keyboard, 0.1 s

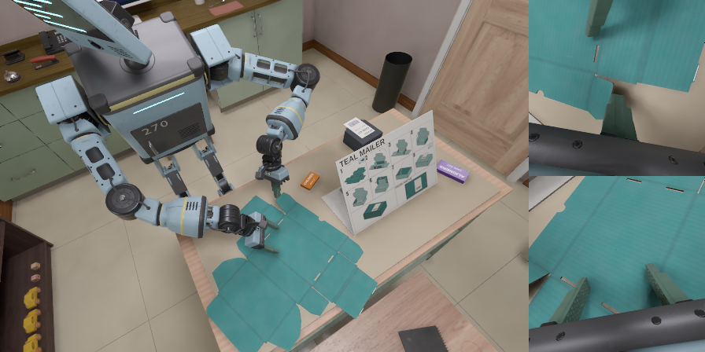R -47 890 388, 66 75 -3, -5 0 -100, 80. L -34 858 557, 7 92 -39, -71 32 63, 0. Base. Camera 917, -8 79 60, 100 10 0

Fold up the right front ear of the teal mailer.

L> d9 r2 s8 k1 l3
